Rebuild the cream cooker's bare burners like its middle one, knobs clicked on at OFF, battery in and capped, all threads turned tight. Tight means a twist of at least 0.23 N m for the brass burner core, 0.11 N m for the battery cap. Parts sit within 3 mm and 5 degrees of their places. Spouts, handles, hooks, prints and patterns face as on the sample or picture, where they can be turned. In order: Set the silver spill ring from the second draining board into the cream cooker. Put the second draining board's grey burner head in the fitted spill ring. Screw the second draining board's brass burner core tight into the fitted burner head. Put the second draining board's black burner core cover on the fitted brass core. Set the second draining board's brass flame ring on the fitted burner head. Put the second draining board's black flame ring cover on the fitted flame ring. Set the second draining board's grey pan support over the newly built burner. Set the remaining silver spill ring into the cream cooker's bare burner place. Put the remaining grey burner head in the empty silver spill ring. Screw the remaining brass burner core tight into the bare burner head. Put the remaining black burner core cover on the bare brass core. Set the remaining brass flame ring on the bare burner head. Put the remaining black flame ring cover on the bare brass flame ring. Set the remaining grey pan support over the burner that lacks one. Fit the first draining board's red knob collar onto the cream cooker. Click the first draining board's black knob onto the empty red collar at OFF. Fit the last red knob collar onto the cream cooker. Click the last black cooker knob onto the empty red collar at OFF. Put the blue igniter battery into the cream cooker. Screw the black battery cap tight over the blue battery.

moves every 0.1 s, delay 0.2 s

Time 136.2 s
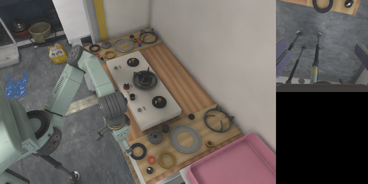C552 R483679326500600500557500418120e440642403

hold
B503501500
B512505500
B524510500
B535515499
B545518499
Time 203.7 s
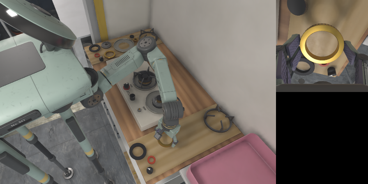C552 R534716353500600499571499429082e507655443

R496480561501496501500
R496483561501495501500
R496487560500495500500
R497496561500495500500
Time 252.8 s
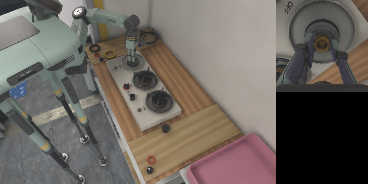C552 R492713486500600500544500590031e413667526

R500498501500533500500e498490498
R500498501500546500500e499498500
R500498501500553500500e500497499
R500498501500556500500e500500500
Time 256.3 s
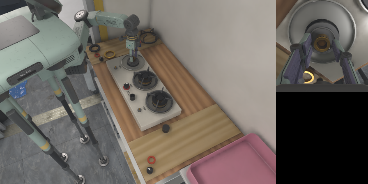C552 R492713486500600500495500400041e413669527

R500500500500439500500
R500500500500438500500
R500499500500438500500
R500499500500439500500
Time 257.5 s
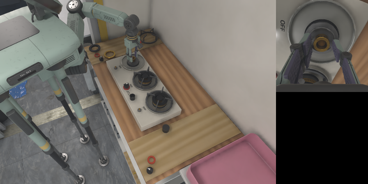C552 R492713486500600500557500582041e409653522

R500500500500439500500e500503501
R500500500500439500500e499499500
R500500500500439500500e500501501
R500499500500439500500e500498500
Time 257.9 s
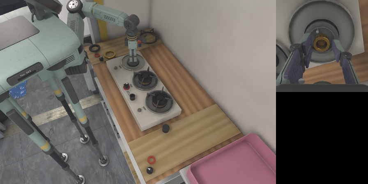C552 R492713486500600500461500592041e409652522

R500500500500439500500e500503501
R500500500500439500500e499497499
R500500500500440500500e500500500
R500500500500439500500e499494498
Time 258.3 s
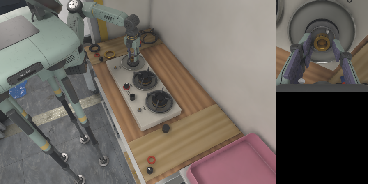C552 R492713486500600500407500538041e409652522

R500500500500440500500e500498499
R499500500500441500500e499496498
R500500500500459500500
R500500500500483500500
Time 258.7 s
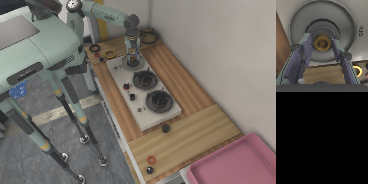C552 R492713486500600500419500442041e409651522

hold
R500500500500500500500
R500500500500500500482
hold
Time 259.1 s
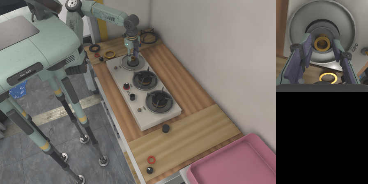C552 R492713486500600500428500430041e408649521

hold
hold
hold
hold
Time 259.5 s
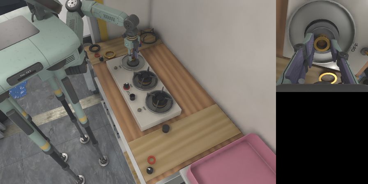C552 R492713485500600500428500430032e408649521

R500500501500502500500
R501500501500519500500
R501500501500541500500
R501500501500553500500e505525509
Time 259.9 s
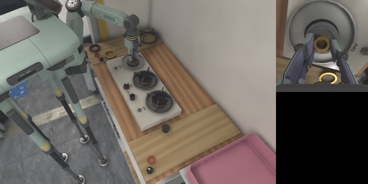C552 R492713485500600500421500438031e409651521

R501500501500556500500
R501500501500556500500
R501500501500558500500
R500500501500558500500
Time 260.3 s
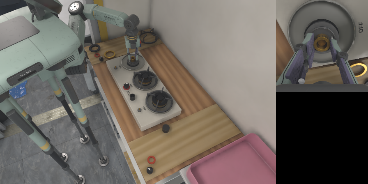C552 R492713486500600500400500502031e411660525

R500500500500557500500e503510503
R500500500500557500500e501504501
R500500500500558500500e501502501
R500500500500556500500e500498500
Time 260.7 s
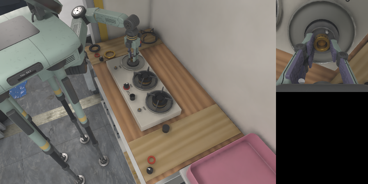C552 R492713486500600500436500576031e412665526

R500500500500556500500
R500500500500557500500e500501500
R500500500500557500500e500500500
R500500500500555500500e500500500
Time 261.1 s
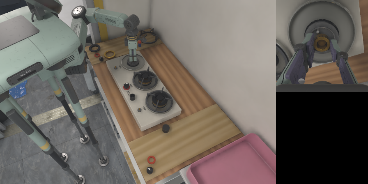C552 R492713486500600500514500599031e412666526

R500500500500556500500e499498500
R500500500500557500500
R500500501500556500500e499497499
R500500501500556500500
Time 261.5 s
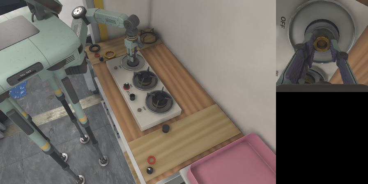C552 R492713486500600500582500557031e412666526

R500500501500557500500e500500500
R500500501500558500500e500498500
R500500501500557500500
R500500501501556500500e500497499
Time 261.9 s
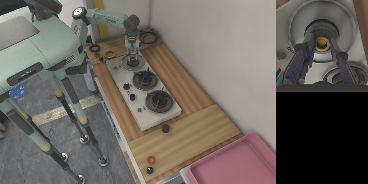C552 R492713485500600500597500477031e412666526

R500500501501557500500e500498500
R500500501500557500500e499495499
R500500501500556500500e499498500
R500500501500556500500
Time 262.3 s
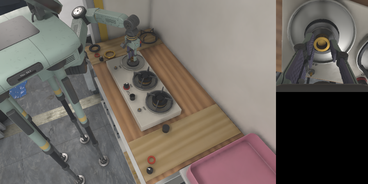C552 R492713485500600500548500412031e412666526

R500500501500555500500
R500500501500538500500
R500500501500516500500
hold
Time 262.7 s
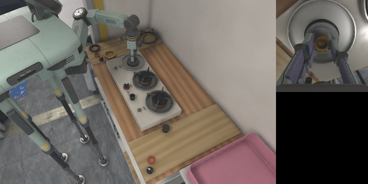C552 R492713485500600500468500405031e414670527

hold
R500500501500500500510
hold
hold
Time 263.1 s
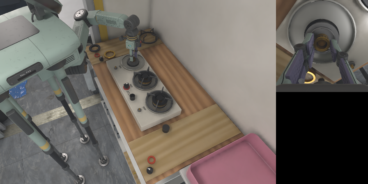C552 R492713485500600500465500406031e414671527

hold
R500500500500490500500
R500500500500467500500
R500500500500448500500
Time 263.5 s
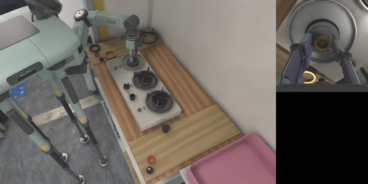C552 R492713486500600500470500405041e414670527

R500500500500440500500e493476495
R500500500500439500500
R500499500500438500500
R500500500500440499500
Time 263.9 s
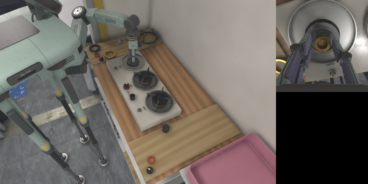C552 R492713486500600500540500408041e411661525

R500500500500439500500
R500500500500440500500e498489497
R500500500500439500500e499493498
R500500500500439500500e500500500
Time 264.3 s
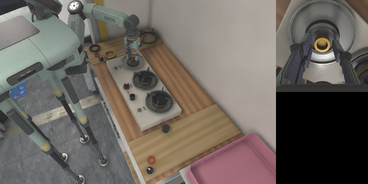C552 R492713486500600500599500485041e409653522

R500500500500438500500e499497499
R500500500500439500500e500501501
R500500500500440500500e500500500
R500500500500439500500e500503501
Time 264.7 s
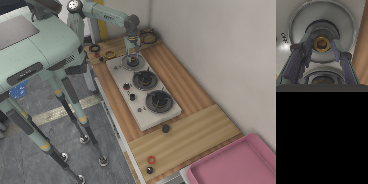C552 R492713486500600500581500559041e409652522

R500500500500439500500e499498499
R500500500500440500500e500501500
R500500500501439500500e501502501
R500500500500440500500e501501501
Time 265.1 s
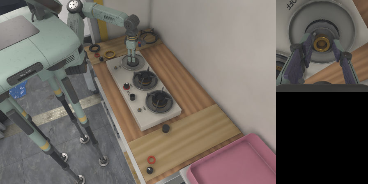C552 R492713486500600500503500600041e409652522

R500500500500440500500e500499500
R500500500500438500500e500499500
R500500500500438500500e500498499
R500500500500439500500e500498499
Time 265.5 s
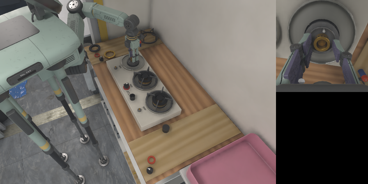C552 R492713486500600500418500557041e409653522

R500500500500440500500e501503501
R500500500500439500500e500499500
R500500500500439500500
R500500500500449500500e497481492
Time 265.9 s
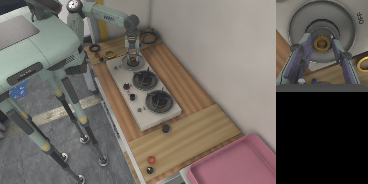C552 R492713486500600500402500481041e409652522

R500499500500471500500
R500500500500491500500
R500500500
hold
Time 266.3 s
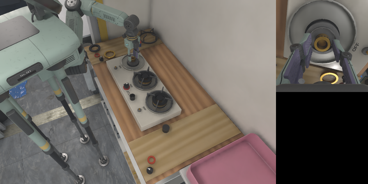C552 R492713486500600500429500430041e408647520

R500500500500501500482
R500500500
hold
hold
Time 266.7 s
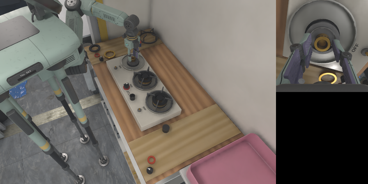C552 R492713486500600500429500430038e408647520

hold
hold
hold
hold
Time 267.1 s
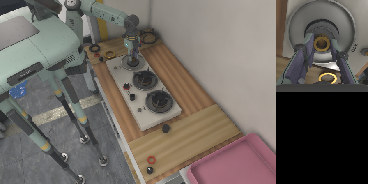C552 R492713486500600500429500430032e408647520

R501500501500509500500
R501500501500530500500
R501500501500548500500
R501500500500555500500e505526510
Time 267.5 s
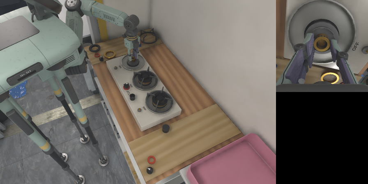C552 R492713486500600500417500444031e409649521

R501500500500557500500
R501500500500557500500
R501500500500556500500
R500500500500556500500
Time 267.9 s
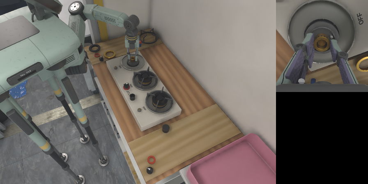C552 R492713486500600500406500534031e411659524

R500500500500556500500
R500500500500557500500e502508502
R500500500500558500500
R500500500500557500500e500500500
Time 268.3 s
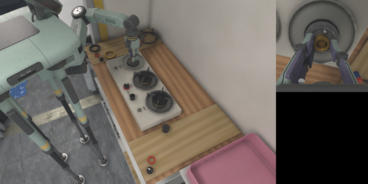C552 R492713486500600500451500587031e412666526

R500500500500551501500e499494499
R500500500500536501500
R500500500500525500500
R500500500500520500500
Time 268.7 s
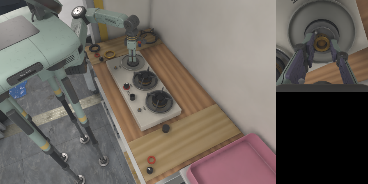C552 R492713486500600500520500598031e412666526

R500500500500519500500e500502501
R500500500500518500500e498492499
R499500500500524500500e497491498
R499500500500539500500
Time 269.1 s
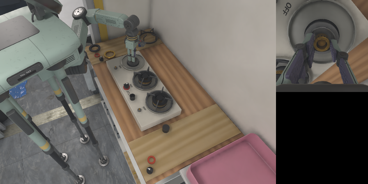C552 R492713486500600500547500588031e412666526

R499500501500551500500e501504501
R500500501500556500500e500500500
R500500501500556500500e501501500
R500500501500557500500e500497499
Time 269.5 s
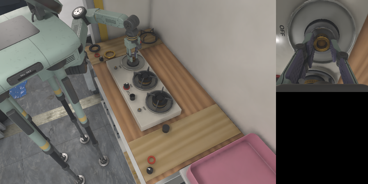C552 R492713485500600500596500529031e412666526

R500500501500555500500
R500500501501555500500e499496500
R500500501501556500500e501497499
R500500501501557500500e501503501
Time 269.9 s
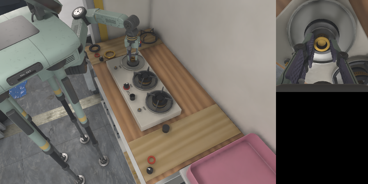C552 R492713485500600500586500449031e412666526

R500500501500557500500e500499500
R500500501500556500500
R500500501500556500500
R501500501500556500500
